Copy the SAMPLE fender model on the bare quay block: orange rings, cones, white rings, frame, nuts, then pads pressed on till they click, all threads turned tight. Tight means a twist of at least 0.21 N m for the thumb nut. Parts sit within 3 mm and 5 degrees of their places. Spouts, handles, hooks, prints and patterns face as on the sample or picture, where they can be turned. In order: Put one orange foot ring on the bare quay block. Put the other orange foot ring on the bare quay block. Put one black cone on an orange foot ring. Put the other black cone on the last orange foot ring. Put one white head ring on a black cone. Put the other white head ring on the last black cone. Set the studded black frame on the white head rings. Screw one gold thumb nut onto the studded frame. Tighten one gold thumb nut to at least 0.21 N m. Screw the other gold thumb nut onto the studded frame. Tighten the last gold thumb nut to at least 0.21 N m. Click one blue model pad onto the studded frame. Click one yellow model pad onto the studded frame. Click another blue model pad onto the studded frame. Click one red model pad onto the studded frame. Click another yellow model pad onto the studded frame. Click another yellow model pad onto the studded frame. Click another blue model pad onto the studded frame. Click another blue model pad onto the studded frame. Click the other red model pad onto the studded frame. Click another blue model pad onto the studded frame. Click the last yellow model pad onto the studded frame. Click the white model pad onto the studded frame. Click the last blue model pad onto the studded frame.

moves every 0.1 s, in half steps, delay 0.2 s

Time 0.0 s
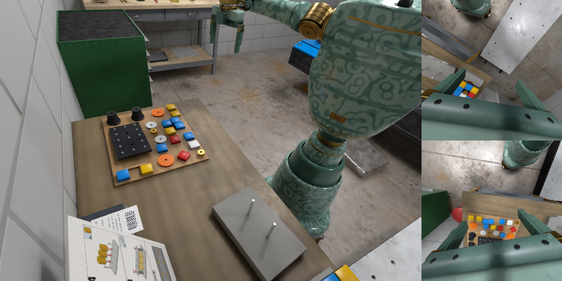C541 R517576469500600500574500432110e540543533 L638575305499600500573500432110e702546329

hold
B501499502
B504498505
R500500500 L500500500 B509495511
B513493516
B517491521
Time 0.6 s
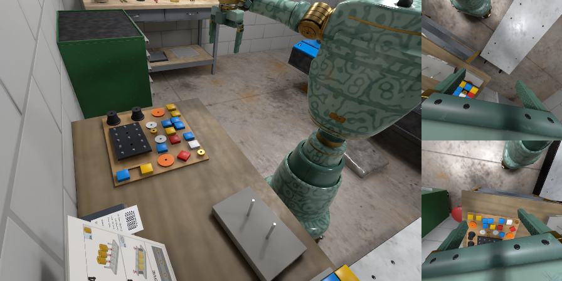C541 R514575465500600500575500434110e537543530 L639575304499600500575500434110e702546329

B520489526
B523488530
B525487532
B527486534
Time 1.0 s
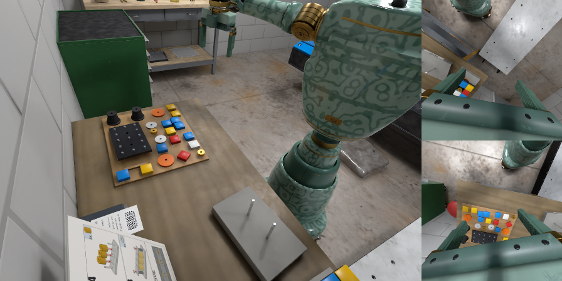C541 R504576450500600500580500440110e523543518 L642575299499600500580500440110e703546329

B528485535
B528485536
B528486535
B527486533
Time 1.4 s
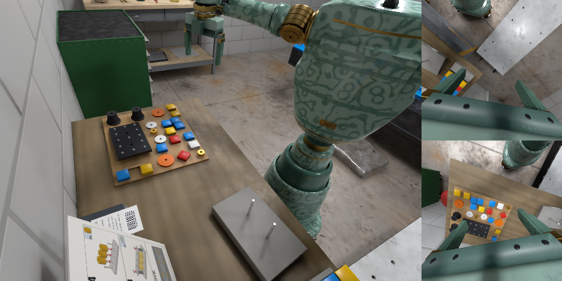C541 R493576428500600500586500449110e505543498 L646575293500600500586500449110e704546330

B525487531
B522489528
B518490524
B515492519
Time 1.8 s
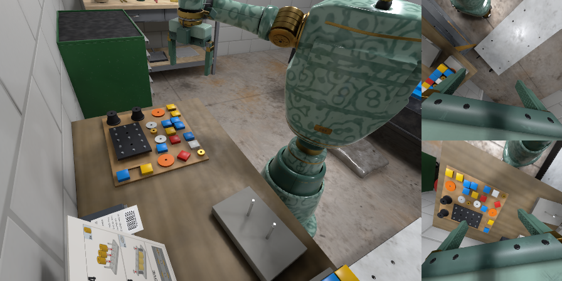C541 R487576411500600500590500456110e491543479 L650575289500600500590500456110e705546330

B511494514
B507496508
hold
hold
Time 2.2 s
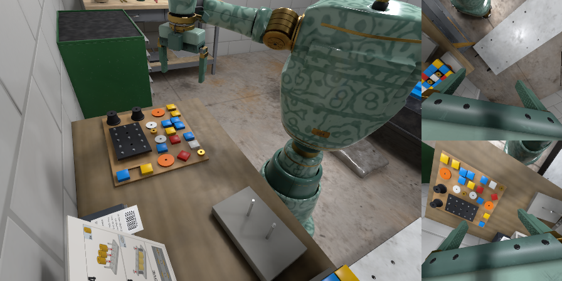C541 R483576402500600500592500460110e485543470 L652575286500600500592500460110e705546330

hold
hold
hold
R500502500 L500502500
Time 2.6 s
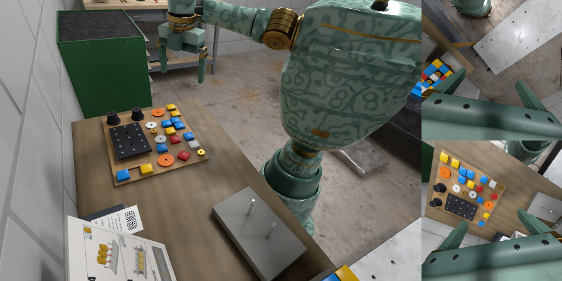C541 R484576402500600500592500460110e484543470 L652575287500600500592500460110e705546330

R500510500e498516496 L500512500e500510498
R500528498e497538494 L500528500e502524496
R500544496e495556491 L500544498e503542492
R500554496500500498500e495562493 L500552498502500500500e505550493
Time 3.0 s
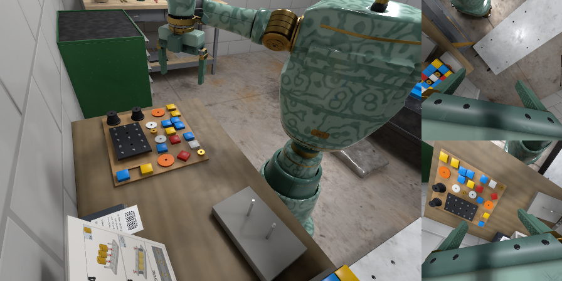C541 R484580402500600500592500460110e484547469 L652579287500600500592500460110e705548330

R500558500e496562496 L500556500e505554493
R502556502e498558500 L500554502e507552493
R502548502e498552500 L502548502e507550493
R502536502e498546498 L502534502e507542493
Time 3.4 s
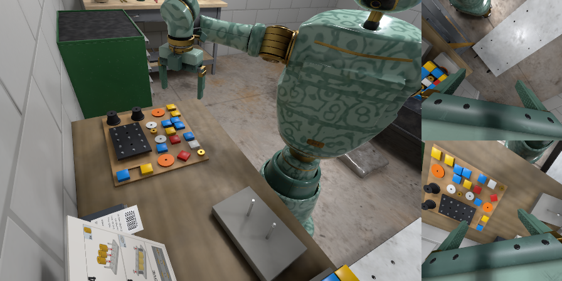C541 R484591402501600501592499460110e483560469 L652590286500600500592501460110e706560328

R502520502e498538496 L502516504498500500500e505528494
Re500516500
hold
hold
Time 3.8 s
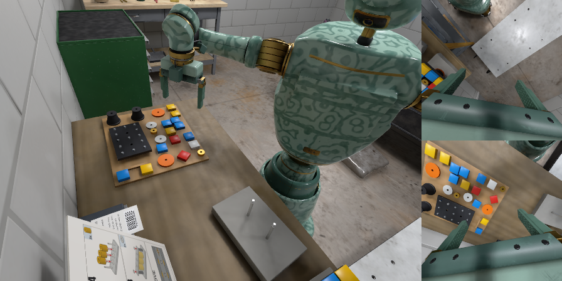C541 R484596402501600500592499460110e483568468 L652595287500600499592500460110e707566327

R502500502
hold
R500500500500498500500
R498502500498494500500
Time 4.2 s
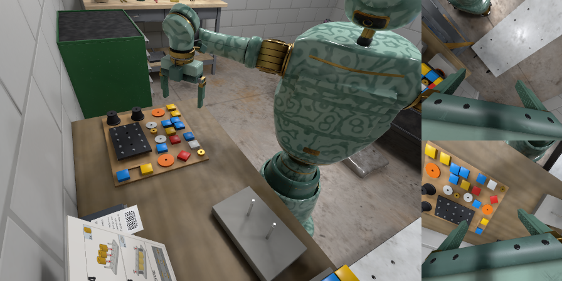C541 R484596402501600501592499460110e483568468 L652595287500600499592500460110e707566327

R496506496500488498500
R493512491500480498500
R487518486500470498500
R483522486500460498500
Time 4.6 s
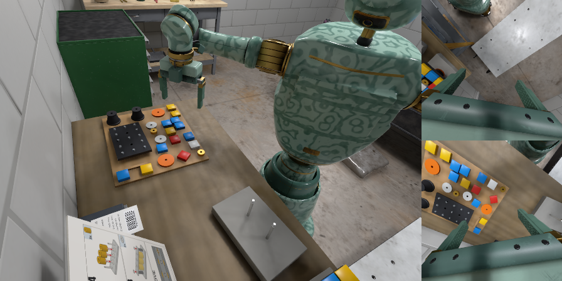C541 R483597401502600500595498468110e483568468 L652595287500600499592500460110e707566327

R480524484498454498500
R478528481498450500500
R476532479498448500500
R474534481498446500500
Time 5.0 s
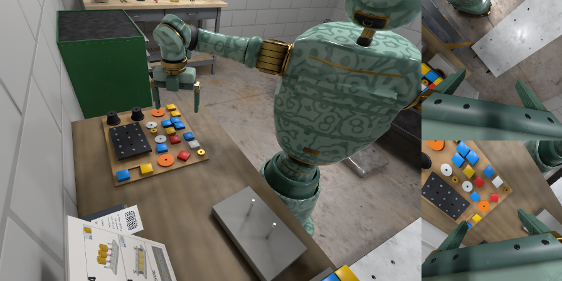C541 R478604397503600501600497506110e482568465 L652595287500600499592500460110e707566327

R472532483496448502500
R474530485496450504500
R475528487498454504500
R479524490500462504500
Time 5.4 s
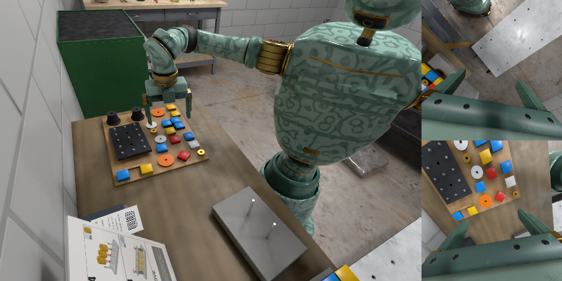C541 R472611393502600500590498542110e481568463 L652595287500600499592500460110e707566327

R483518492500472504500
R488510497498482502500
R494504499498490502500
hold
